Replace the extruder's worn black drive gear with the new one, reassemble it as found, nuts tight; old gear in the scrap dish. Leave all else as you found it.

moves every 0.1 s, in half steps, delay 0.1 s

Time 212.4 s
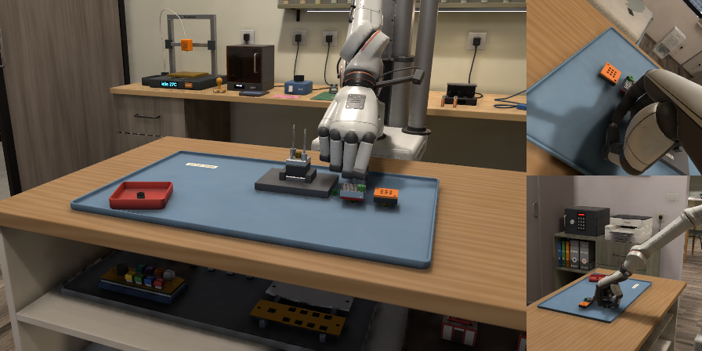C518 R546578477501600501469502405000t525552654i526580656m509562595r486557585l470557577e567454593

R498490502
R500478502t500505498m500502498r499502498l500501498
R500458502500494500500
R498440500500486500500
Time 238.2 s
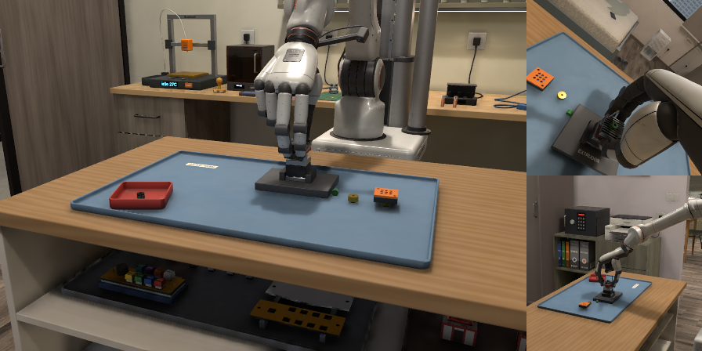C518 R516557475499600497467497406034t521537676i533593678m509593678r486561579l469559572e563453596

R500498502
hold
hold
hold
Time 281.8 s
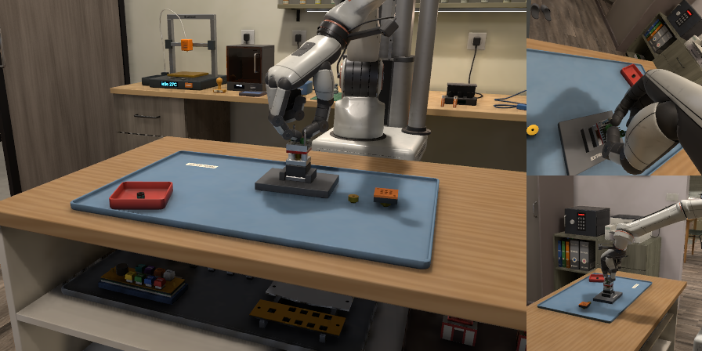C518 R517554475501600501410502456000t524552655i526577658m509562597r486558586l469557578e566455589

hold
R500500502
hold
hold
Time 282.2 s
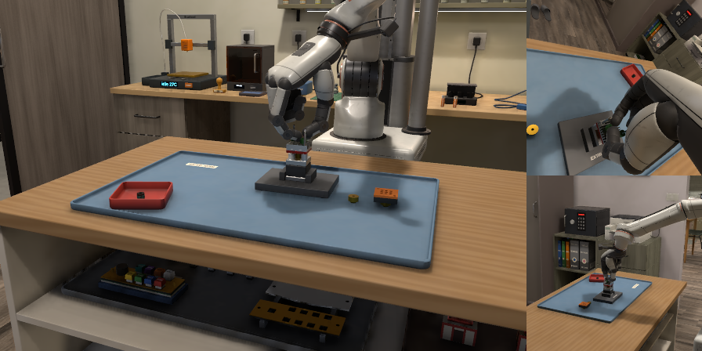C518 R517554476501600501410501456000t524552655i526577658m509562597r486558586l469557578e566455589

Rt500503499i501497498
Rt500501500i500499500
Rt500499500i500501500
Rt500499500
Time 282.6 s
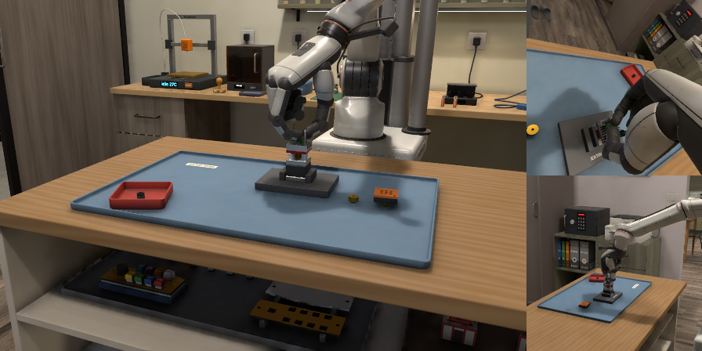C518 R517554475501600501410501456000t524552655i526577658m509562597r486558586l469557578e566455589

Rt500498500i499503500
Rt500497500i499504500r500500501
Rt500492499i499510499m500500503r500500503l500500502
Rt500495499i499508499l501498504
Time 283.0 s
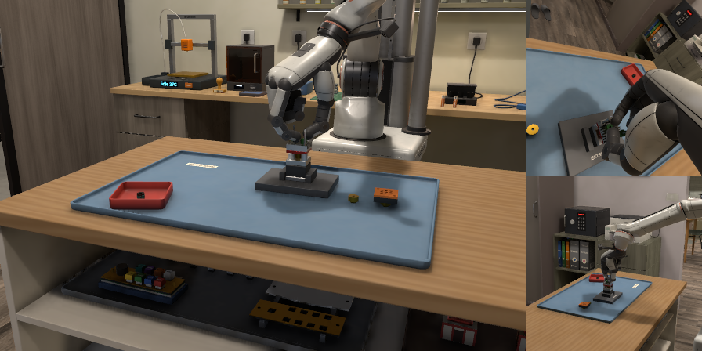C518 R517555476501600501410502456000t524550655i526580658m509562597r486558586l469557578e566455589

Rt500498500m500501505r499500503l501498504
Ri500501500m500500503r499500503l501499504
Rm500500503r500500503
Ri500499500m500500503l500500502
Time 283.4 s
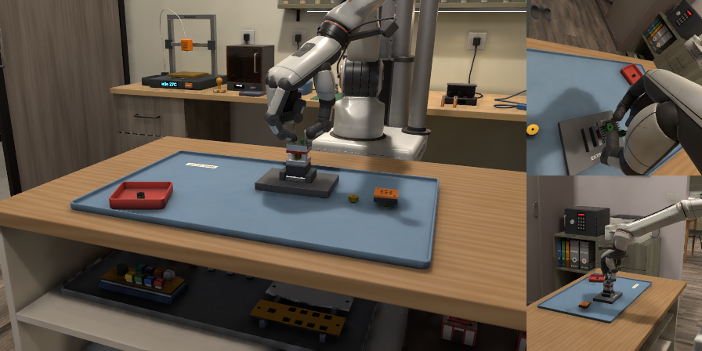C518 R517555475501600501410502456008t524545655i525588657m509562602r486558591l470555583e566455589

Rr500499502
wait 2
R504500500
R506500495
hold
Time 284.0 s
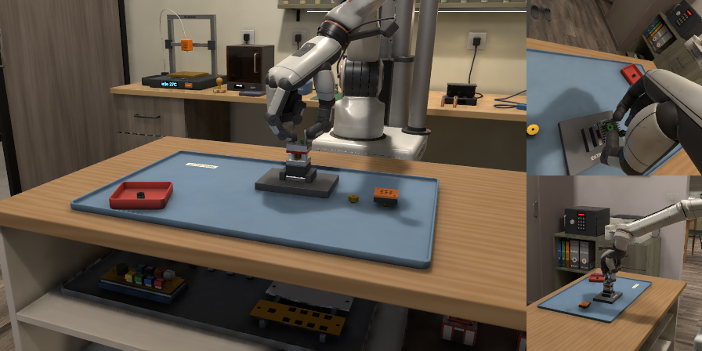C518 R517555475501600501410502456008t524546655i525587657m509562605r486557594l470555585e566455589

R502498500
hold
hold
Rt500503500i500497500
Rt501505500i501494500
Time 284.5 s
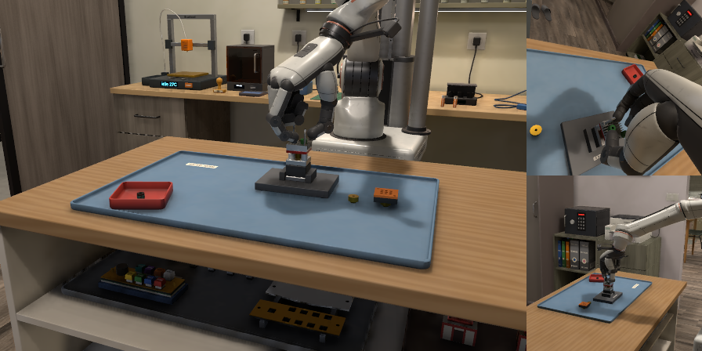C518 R517555474501600501410501456007t524546655i525587657m509562605r486557594l470555585e566455589

hold
Rt500504500i501494500
Ri501494500
Rt499503500i500494500
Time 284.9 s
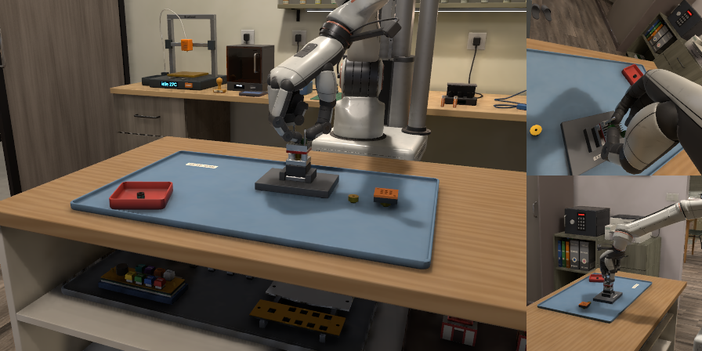C518 R518555474501600501410502456000t525551655i526580657m509562605r486557594l470555585e566455589

Rt500504500i500494500
Rt500501499i500498499
Rt501502498i501498498m500500497r500501497l501500497
Ri501498497m500500496r500500496l501500496
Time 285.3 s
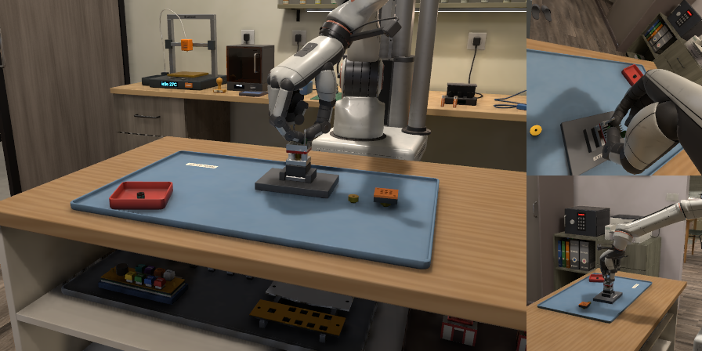C518 R517555474501600501410501456000t524552656i526577658m509562605r486557594l470555585e566455589

Rm500500495r500500496
Rm500500496r500501496l500501497
hold
hold
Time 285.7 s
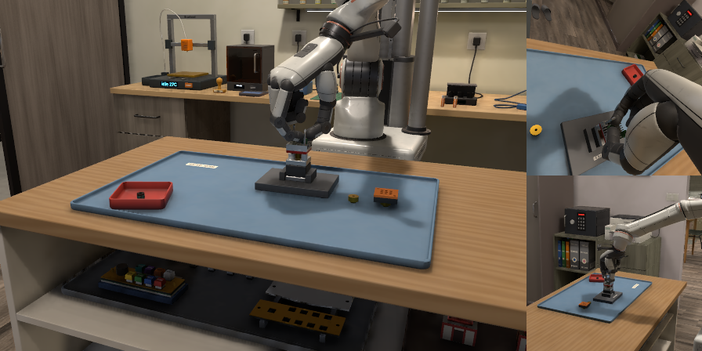C518 R518555475501600501410502456000t524552655i527578657m509562599r486558588l470556580e566455589

R500496502i500498499m500500498r500501498l501500499
R500494502
R500492502
hold
R498494504
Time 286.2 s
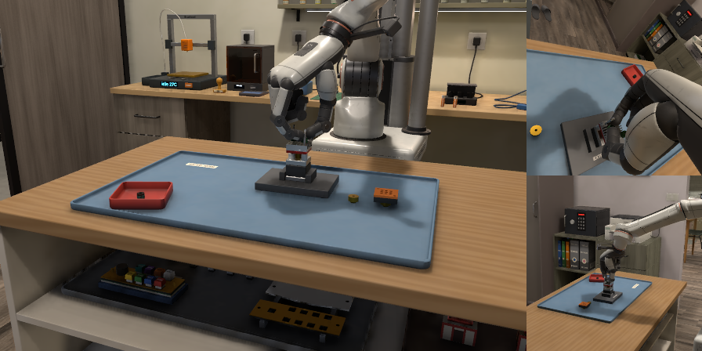C518 R518554474501600501410502456000t524551655i526578657m509562597r486559586l470557579e566455589

R498494502
R500496502
hold
hold
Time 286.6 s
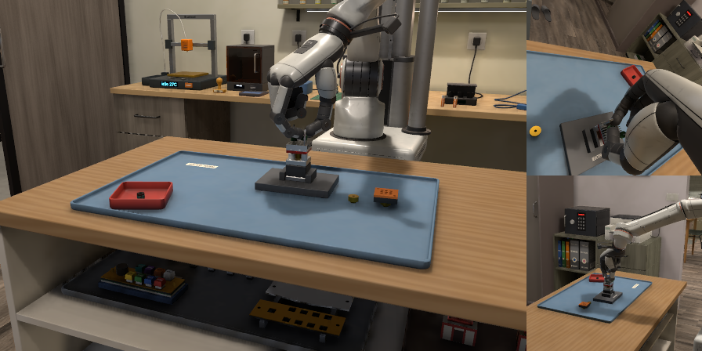C518 R518553475501600501410502456000t524551655i526578657m509562597r486559586l470557579e566455589

hold
R500488502
R500478502
R498472502
R498472502
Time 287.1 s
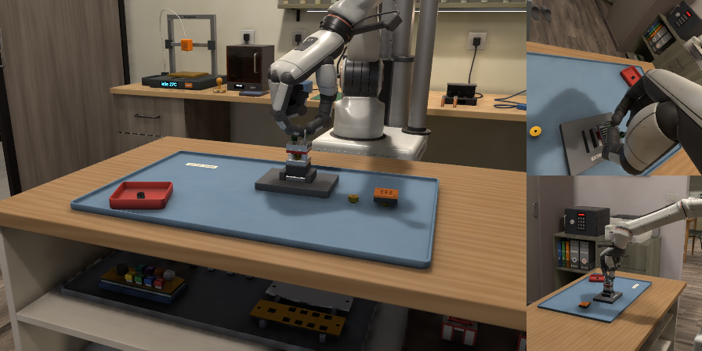C518 R518551475501600501410501456000t524551655i526578657m509562597r486559586l470557579e566455590

R500472500
R502474496
R501484488
R500494482
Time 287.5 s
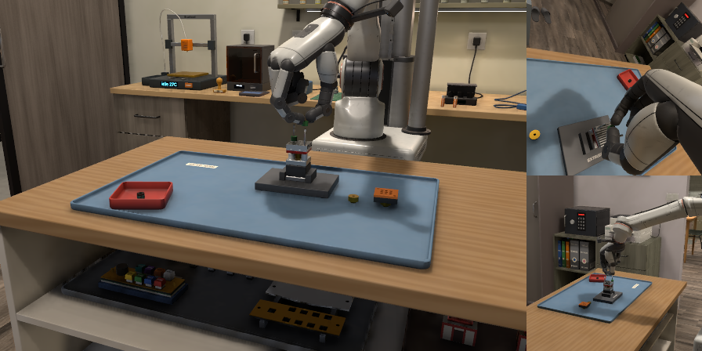C518 R518546474501600501410501456000t524551655i526578657m509562597r486559586l470557579e566454591

hold
R500500498
hold
hold
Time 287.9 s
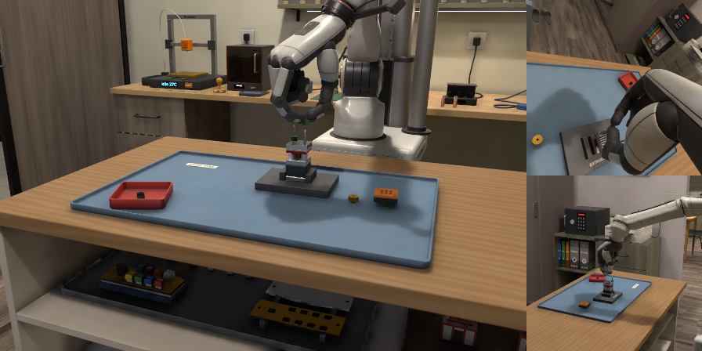C518 R518545471501600501410502456000t524551655i526578657m509562597r486559586l470557579e566455588

hold
R500500502
R500502502
R500504502
R500502502
R500502502
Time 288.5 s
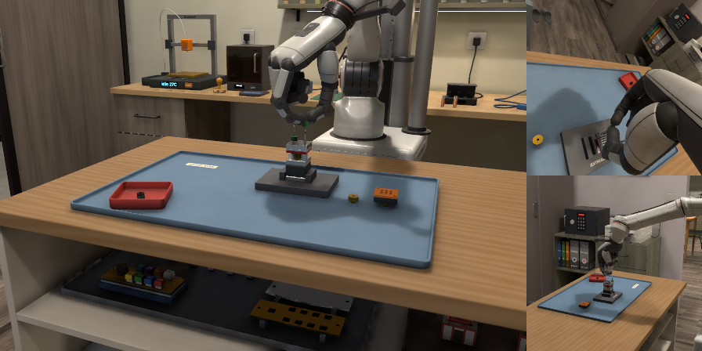C518 R518546471501600501410502456000t524551655i526578657m509562597r486559586l470557579e566455588

R500502502
R500502502
R500502502
R500502502
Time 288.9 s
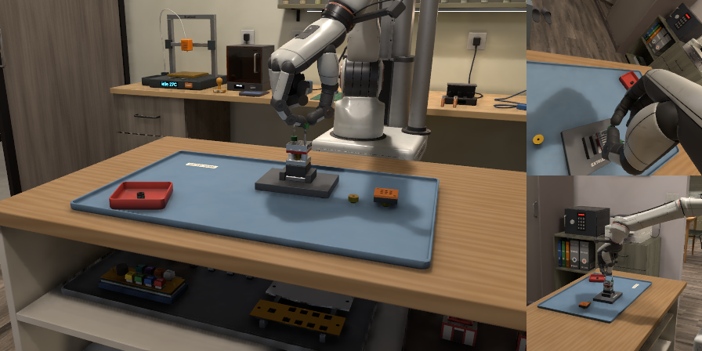C518 R518547471501600501410502456000t524551655i526578657m509562597r486559586l470557579e566455588

R500502502
R500502502
R498504502
hold
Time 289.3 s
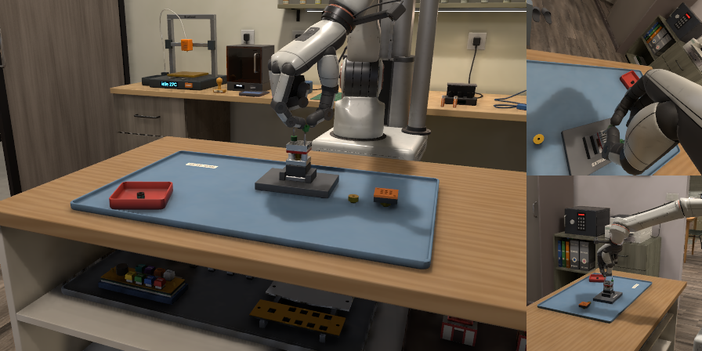C518 R518548471501600501410502456000t524552655i526578657m509562597r486559586l470557579e566455588

R500500502
hold
R500498502
hold
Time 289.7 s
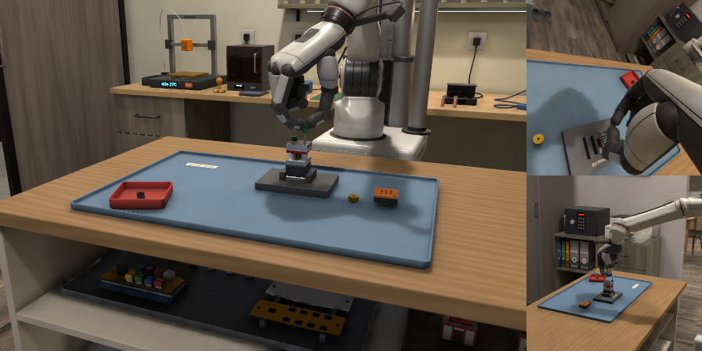C518 R518548471501600501410502456000t524552655i526578657m509562597r486559586l470557579e566455587

hold
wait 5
R498498504
R498500504
hold
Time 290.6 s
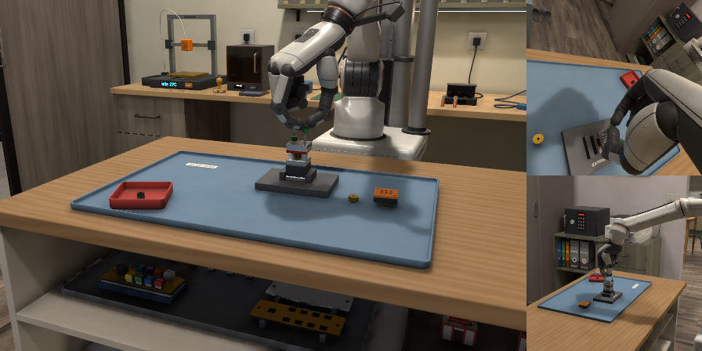C518 R517548471501600501410502456000t524552655i526577657m509562597r486559586l470557579e566455588

R500502502
R500504502
R500504502
R500504502
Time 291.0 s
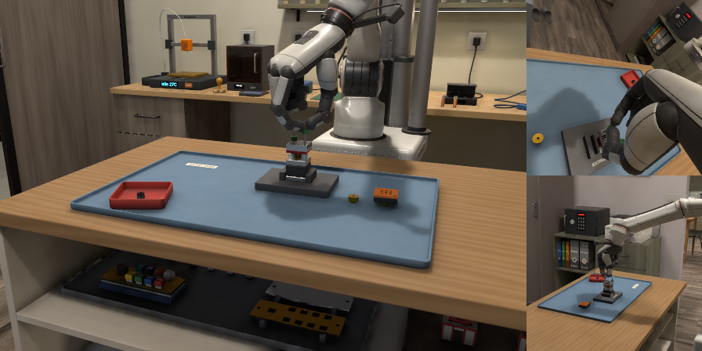C518 R517549471501600501410502456000t524552655i526578657m509562597r486559586l470557579e566455588

hold
hold
hold
R500500502
R500504502
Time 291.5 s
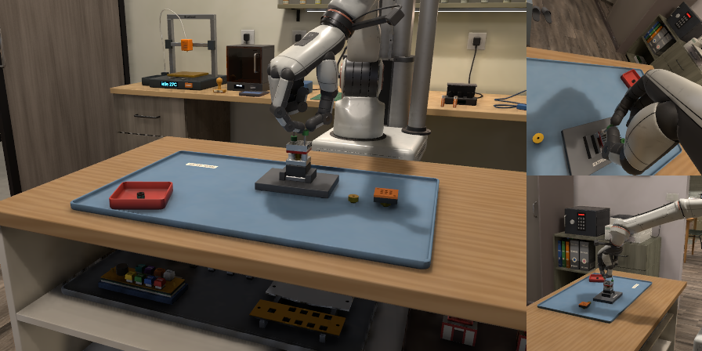C518 R517550471501600501410502456000t524552655i526578657m509562597r486559586l470557579e566456587

R500508502
R500510502
R500510502
R500510502
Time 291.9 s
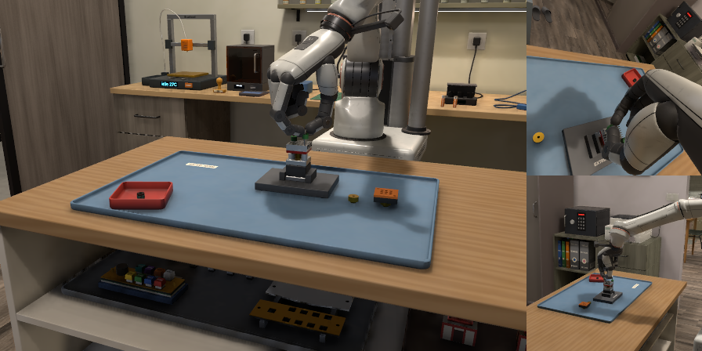C518 R517551471501600501410502456000t524552655i526578657m509562597r486559586l470557579e566456587

R500508502
R500508502
R500506502
hold
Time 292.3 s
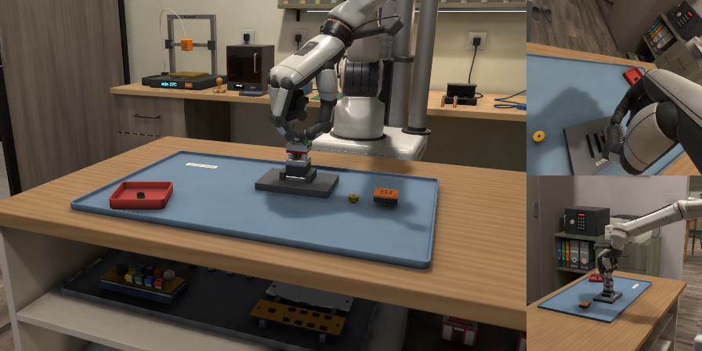C518 R517554471501600501410502456000t524552655i526578657m509562597r486559586l470557579e565456586

hold
R500498502
hold
Rt500502499i500499500
Rt500501500i500499500
Rt500499500i500501500
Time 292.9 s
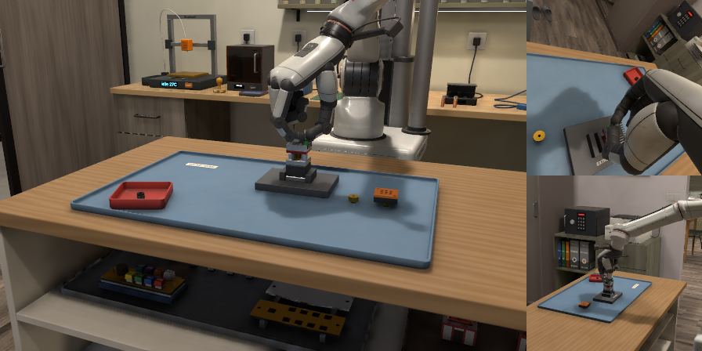C518 R517554471501600501410502456000t524552655i526578657m509562597r486559586l470557579e565456586

Rt500498500i500502500
Rt500497500i500503500
Rt500493500i499509500m500500503r500500503l500500502
Rt500495500m500499505r500498504
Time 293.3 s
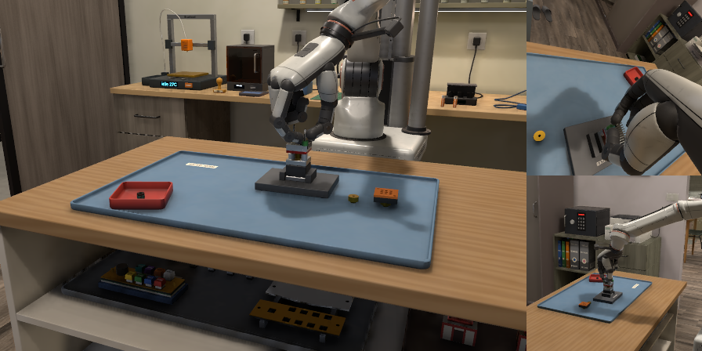C518 R518554471501600501410502456000t524549655i526580657m509562597r486559586l470557579e565456586

Rt500498500m499500507r500498505l500500502
Rm499500503r500499504l500500502
Rm500500503l500500502
Rm500500502r500500502l500500502
